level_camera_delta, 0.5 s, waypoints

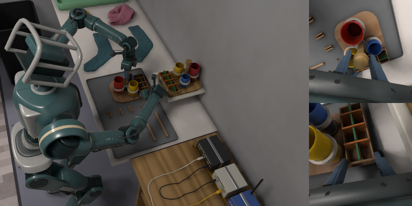R 107 1331 1133, -22 79 58, 94 0 35, 63. L -9 1217 1173, 0 100 0, 27 0 96, 41. Base. Camera 1369, 9 78 62, 99 -11 0

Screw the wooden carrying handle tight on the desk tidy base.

R500500500500500500494 L500500500500417500500 B500500500
